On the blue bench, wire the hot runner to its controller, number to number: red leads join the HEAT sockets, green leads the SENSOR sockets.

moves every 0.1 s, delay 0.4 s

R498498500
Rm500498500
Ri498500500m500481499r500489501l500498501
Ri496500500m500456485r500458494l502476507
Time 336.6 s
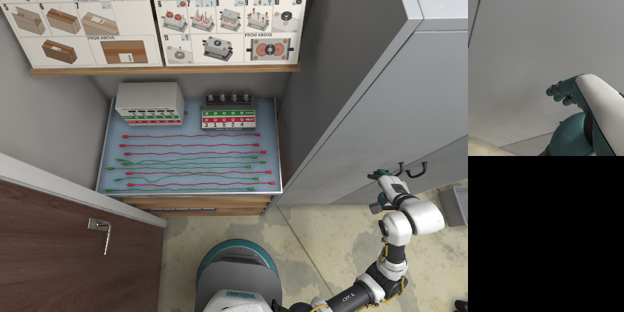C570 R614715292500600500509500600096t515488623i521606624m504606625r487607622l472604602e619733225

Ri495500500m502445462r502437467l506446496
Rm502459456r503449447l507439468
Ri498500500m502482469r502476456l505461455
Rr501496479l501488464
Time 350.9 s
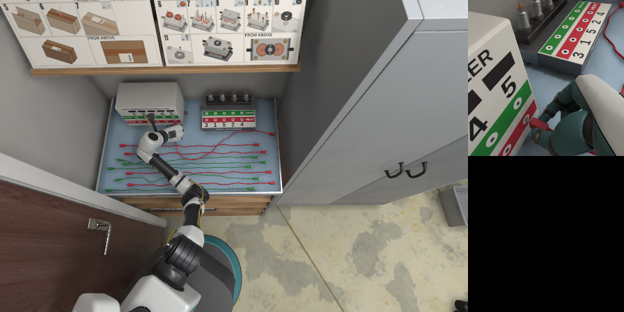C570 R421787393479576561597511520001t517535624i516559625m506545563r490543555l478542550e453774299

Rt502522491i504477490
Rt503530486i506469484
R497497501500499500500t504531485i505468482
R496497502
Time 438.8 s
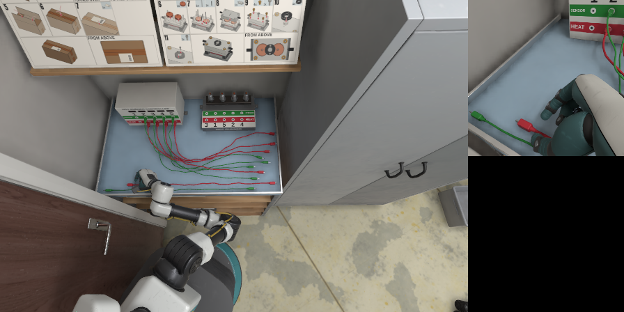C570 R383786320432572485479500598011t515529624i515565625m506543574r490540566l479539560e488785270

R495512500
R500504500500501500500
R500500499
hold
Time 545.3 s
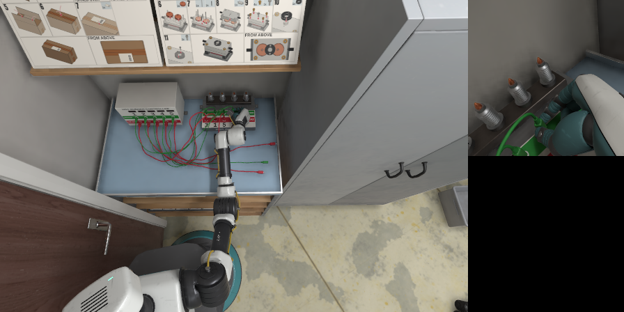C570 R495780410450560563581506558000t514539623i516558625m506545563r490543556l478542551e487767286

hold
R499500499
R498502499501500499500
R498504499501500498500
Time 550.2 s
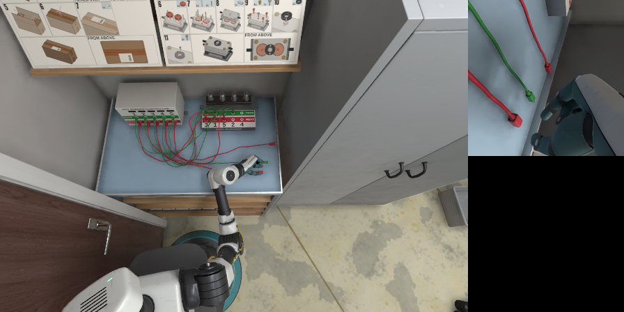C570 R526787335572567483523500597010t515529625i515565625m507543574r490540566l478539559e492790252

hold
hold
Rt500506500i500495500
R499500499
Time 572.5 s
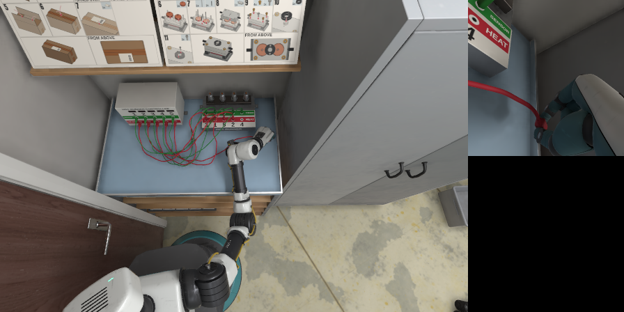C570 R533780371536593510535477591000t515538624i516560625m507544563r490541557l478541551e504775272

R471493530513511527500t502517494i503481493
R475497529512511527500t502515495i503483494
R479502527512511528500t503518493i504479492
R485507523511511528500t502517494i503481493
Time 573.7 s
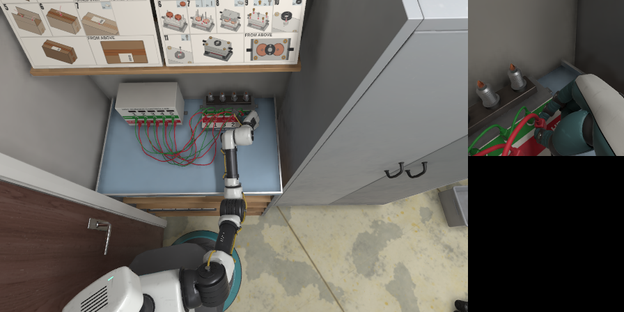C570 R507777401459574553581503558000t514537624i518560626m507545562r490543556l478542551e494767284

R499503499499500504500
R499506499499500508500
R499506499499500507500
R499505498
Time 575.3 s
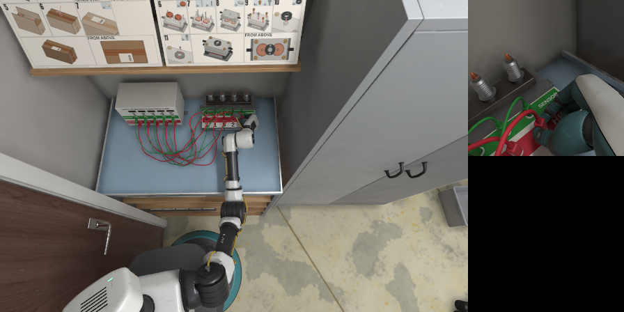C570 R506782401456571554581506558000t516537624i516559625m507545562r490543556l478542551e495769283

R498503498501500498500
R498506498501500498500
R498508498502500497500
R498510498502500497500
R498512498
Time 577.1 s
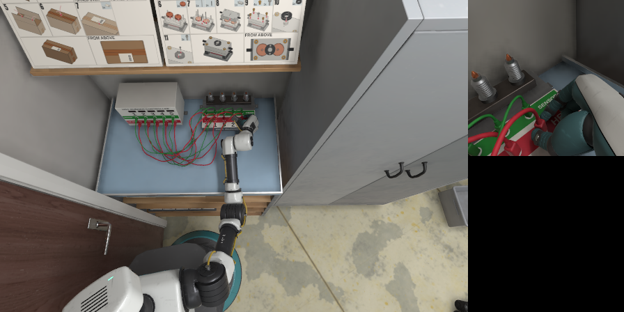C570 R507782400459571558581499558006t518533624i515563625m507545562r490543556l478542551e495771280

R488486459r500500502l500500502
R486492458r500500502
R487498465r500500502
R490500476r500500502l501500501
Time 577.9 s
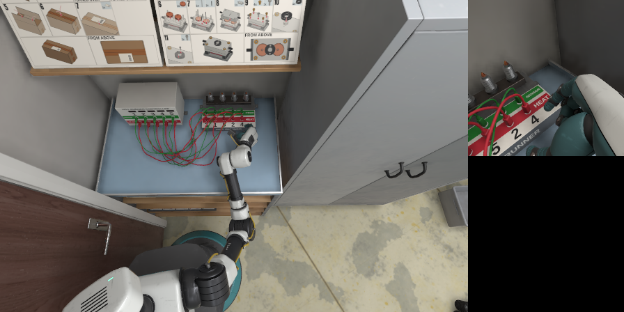C570 R503767376460570558581499558034t515513625i515580626m507543574r490541565l478540558e504780266

hold
hold
hold
hold
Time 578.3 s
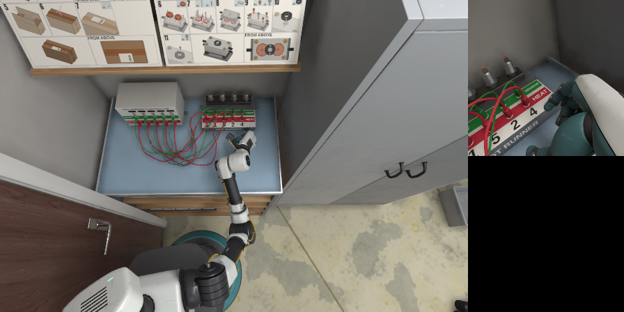C570 R502768373459571558581499558034t515513625i515580626m507543574r490540566l478540559e504781264

hold
hold
hold
hold
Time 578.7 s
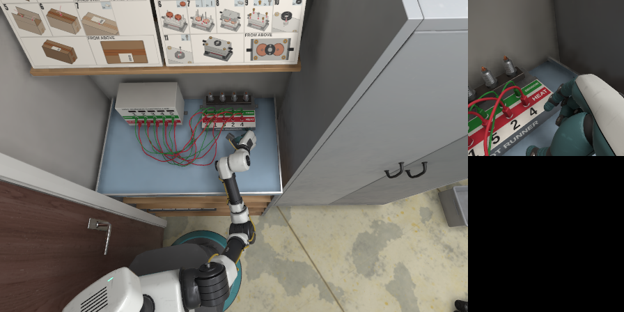C570 R502768373459571558581499558034t515513625i515580626m507543574r490540566l478539560e504781264

hold
hold
hold
hold
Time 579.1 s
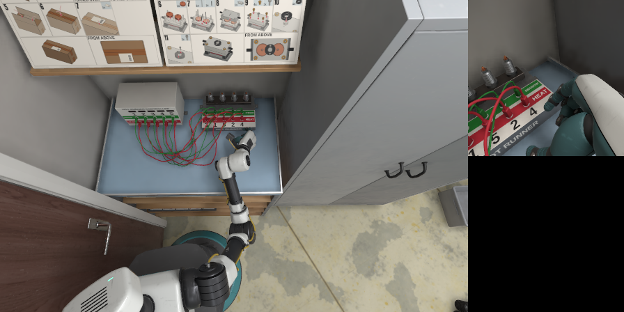C570 R502768373459571558581499558034t515513625i515580626m507543574r490540566l478539560e504781264

done
